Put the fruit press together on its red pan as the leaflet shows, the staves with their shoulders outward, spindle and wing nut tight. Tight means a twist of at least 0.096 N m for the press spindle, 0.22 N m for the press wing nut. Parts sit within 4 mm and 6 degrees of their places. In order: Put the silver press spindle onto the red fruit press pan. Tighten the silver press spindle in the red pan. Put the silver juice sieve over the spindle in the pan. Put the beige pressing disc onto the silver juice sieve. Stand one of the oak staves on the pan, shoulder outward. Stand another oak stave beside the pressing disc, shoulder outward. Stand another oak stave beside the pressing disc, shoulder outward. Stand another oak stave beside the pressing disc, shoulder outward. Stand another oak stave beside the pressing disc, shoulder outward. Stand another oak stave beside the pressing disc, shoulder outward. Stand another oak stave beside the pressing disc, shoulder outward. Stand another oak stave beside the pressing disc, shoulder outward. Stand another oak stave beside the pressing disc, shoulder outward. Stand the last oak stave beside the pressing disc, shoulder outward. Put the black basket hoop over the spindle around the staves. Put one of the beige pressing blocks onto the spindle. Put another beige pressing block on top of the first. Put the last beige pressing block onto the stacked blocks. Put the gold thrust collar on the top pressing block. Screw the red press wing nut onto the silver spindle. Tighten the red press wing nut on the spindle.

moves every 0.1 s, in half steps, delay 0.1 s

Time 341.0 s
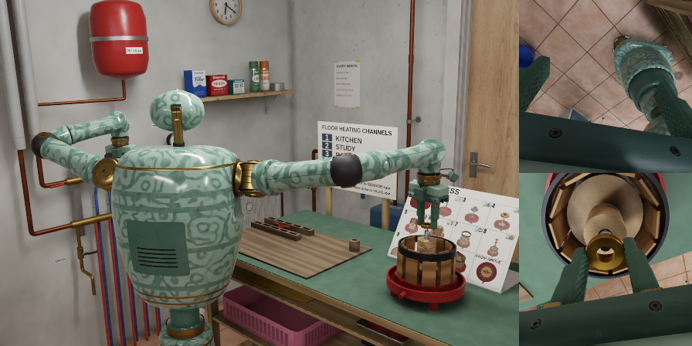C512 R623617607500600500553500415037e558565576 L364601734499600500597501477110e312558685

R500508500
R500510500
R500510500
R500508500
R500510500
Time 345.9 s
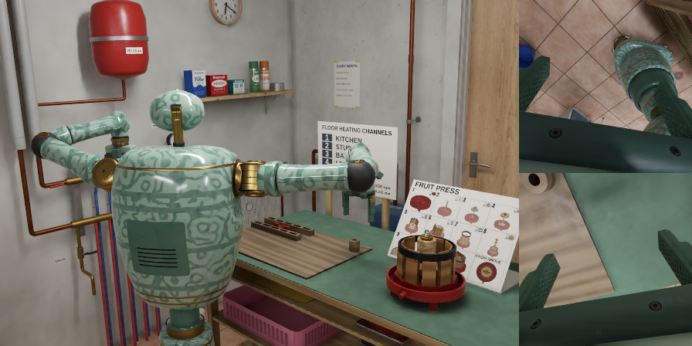C512 R581629669500600500560500420104e571574598 L364601734499600500597501477110e312558685

R439524589500496500500
R441524587
R439526587502496500500
R439526587e498526593
R439526587500498502500
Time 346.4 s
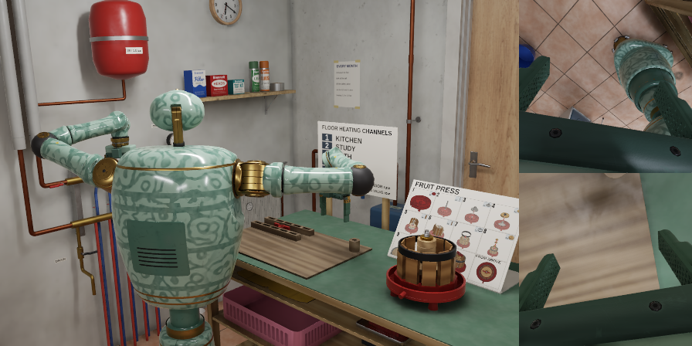C512 R564636694500600500562499422104e575584623 L364601734499600500597501477110e312558685

R439524587500496500500
R439526585502496500500
R441524587
R441524587502496500500
R441526585
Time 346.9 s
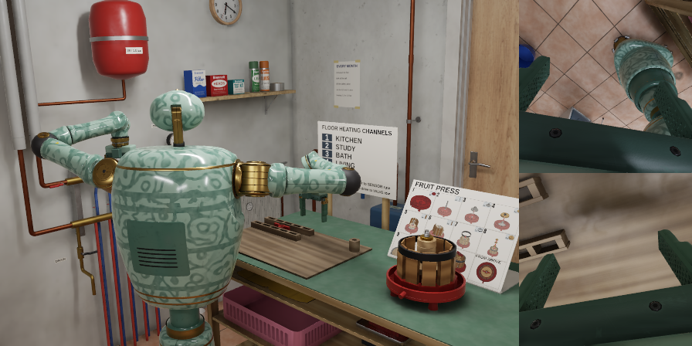C512 R547644718500600500564500423104e569591650 L364601734499600500597501477110e312558685

R441526585502498500500
R441524587502496500500
R441526587
R443526585502498500500
R445524583502496500500
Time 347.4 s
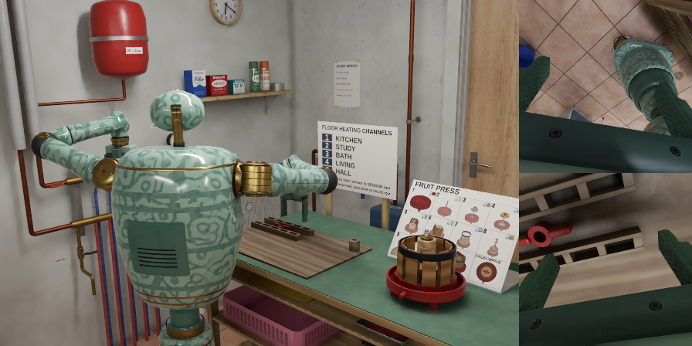C512 R531651743500600499566500425104e553595674 L364601734499600500597501477110e312558685

R454520568
R468514547502498500500
R486506523
hold
hold
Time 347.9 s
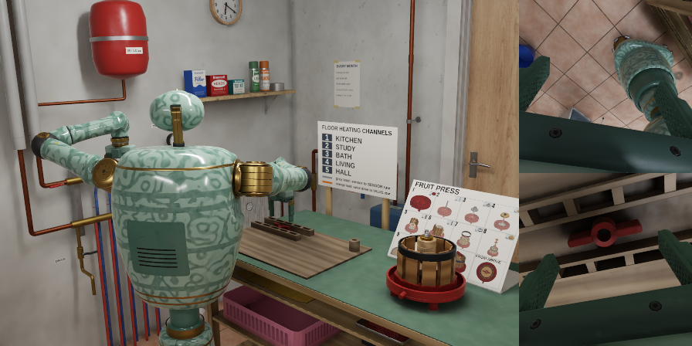C512 R519656759500600499568500427104e535596689 L363601734499600500597501477110e312558685

R502500500
hold
hold
R502522500500498500500
R502546502
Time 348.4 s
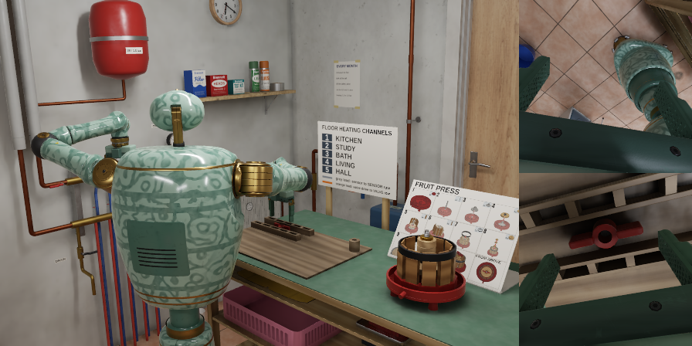C512 R520656759500600500568500427104e535596689 L364601734499600500597501477110e312558685

R500552502
R502548500
R500528498500500498500
R500508498
hold
